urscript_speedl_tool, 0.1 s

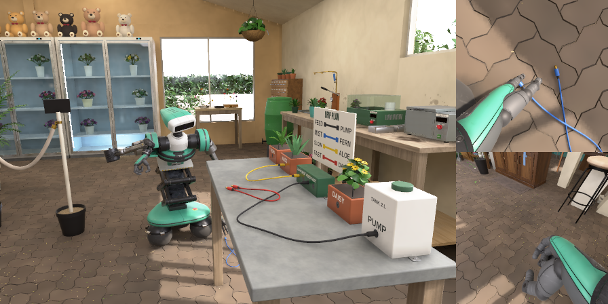R -568 572 2023, 34 88 -32, -88 18 -44, 13, tips 17 27 107, 17 67 108, 6 43 75, -10 40 66, -21 39 60. L -53 1218 2478, 23 62 -75, -15 -74 -66, 48, tips 69 -88 86, 34 -146 93, 6 -157 97, -23 -146 96, -49 -124 82. Base. Camera 1324, 0 21 98, 100 2 0

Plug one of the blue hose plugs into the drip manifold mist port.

speedl(in_tool([0.000, 0.000, 0.000, 0.00, 0.00, 0.00]), a=5) # right
rq_move(220) # right
set_thumb([0.000, 0.000, 0.000]) # right
set_index([0.000, 0.000, 0.000]) # right
set_middle([0.000, 0.000, 0.000]) # right
set_ring([0.000, 0.000, 0.000]) # right
set_little([0.000, 0.000, 0.000]) # right
speedl(in_tool([0.046, -0.009, 0.084, 0.02, 0.19, 0.09]), a=5) # left
rq_move(125) # left
set_thumb([0.000, 0.000, 0.000]) # left
set_index([0.000, 0.000, 0.000]) # left
set_middle([0.000, 0.000, 0.000]) # left
set_ring([0.000, 0.000, 0.000]) # left
set_little([0.000, 0.000, 0.000]) # left
set_base([0.000, 0.000, 0.00])
